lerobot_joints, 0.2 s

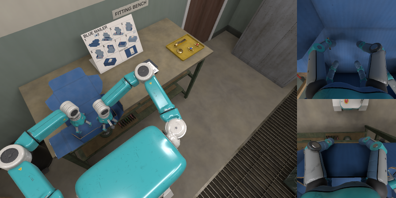R joints 106 37 -97 109 98 -66 46, 389 -56 853, 3 1 -100, 72 70 3, 79, tips 0 -47 123, 46 0 123, 0 45 123, -47 0 122. L joints 93 37 -82 93 -85 82 29, 463 76 863, 0 0 -100, 71 -71 0, 66, tips 0 40 123, 41 0 123, 0 -39 123, -41 0 123. Torso joints 355. Base. Camera -71 19 1820, 39 -35 -85, -63 -78 3
{"right_j1.pos": 105.8, "right_j2.pos": 36.6, "right_j3.pos": -96.6, "right_j4.pos": 109.3, "right_j5.pos": 98.3, "right_j6.pos": -66.5, "right_j7.pos": 46.4, "right_grip.pos": 62, "right_thumb_x.pos": 0.0, "right_thumb_y.pos": -46.5, "right_thumb_z.pos": 122.5, "right_index_x.pos": 46.5, "right_index_y.pos": 0.0, "right_index_z.pos": 123.2, "right_middle_x.pos": 0.0, "right_middle_y.pos": 45.4, "right_middle_z.pos": 122.5, "right_ring_x.pos": -46.6, "right_ring_y.pos": 0.0, "right_ring_z.pos": 122.2, "left_j1.pos": 93.4, "left_j2.pos": 36.7, "left_j3.pos": -81.7, "left_j4.pos": 92.7, "left_j5.pos": -84.7, "left_j6.pos": 81.8, "left_j7.pos": 29.4, "left_grip.pos": 53, "left_thumb_x.pos": 0.0, "left_thumb_y.pos": 40.2, "left_thumb_z.pos": 123.3, "left_index_x.pos": 41.5, "left_index_y.pos": 0.0, "left_index_z.pos": 123.5, "left_middle_x.pos": 0.0, "left_middle_y.pos": -39.4, "left_middle_z.pos": 123.1, "left_ring_x.pos": -40.5, "left_ring_y.pos": 0.0, "left_ring_z.pos": 123.4, "t1.pos": 354.8, "forward.pos": 0.0, "left.pos": 0.0, "turn_left.pos": 0.0}

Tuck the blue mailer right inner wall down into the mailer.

{"right_j1.pos": 104.1, "right_j2.pos": 36.1, "right_j3.pos": -97.1, "right_j4.pos": 107.8, "right_j5.pos": 99.2, "right_j6.pos": -66.1, "right_j7.pos": 44.6, "right_grip.pos": 65, "right_thumb_x.pos": 0.0, "right_thumb_y.pos": -46.6, "right_thumb_z.pos": 122.4, "right_index_x.pos": 46.3, "right_index_y.pos": 0.0, "right_index_z.pos": 122.6, "right_middle_x.pos": 0.0, "right_middle_y.pos": 48.1, "right_middle_z.pos": 124.1, "right_ring_x.pos": -47.5, "right_ring_y.pos": 0.0, "right_ring_z.pos": 124.9, "left_j1.pos": 96.8, "left_j2.pos": 39.8, "left_j3.pos": -78.6, "left_j4.pos": 93.9, "left_j5.pos": -80.9, "left_j6.pos": 85.3, "left_j7.pos": 27.8, "left_grip.pos": 46, "left_thumb_x.pos": 0.0, "left_thumb_y.pos": 34.7, "left_thumb_z.pos": 123.3, "left_index_x.pos": 33.9, "left_index_y.pos": 0.0, "left_index_z.pos": 123.5, "left_middle_x.pos": 0.0, "left_middle_y.pos": -34.9, "left_middle_z.pos": 123.1, "left_ring_x.pos": -34.8, "left_ring_y.pos": 0.0, "left_ring_z.pos": 123.4, "t1.pos": 354.4, "forward.pos": 0.0, "left.pos": 0.0, "turn_left.pos": 0.0}
